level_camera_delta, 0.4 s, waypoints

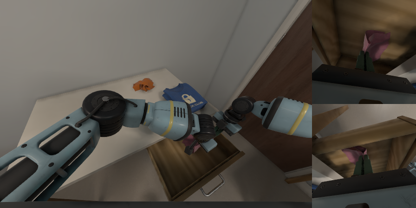R 301 507 265, -30 94 -16, 46 0 -89, 4. L 225 507 220, 31 94 14, -46 2 89, 3. Base. Head 0 46. Camera 1293, 0 72 70, 100 0 0

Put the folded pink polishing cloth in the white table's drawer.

R512522477495499497502 L512521477495501497502 B500500500 E500500
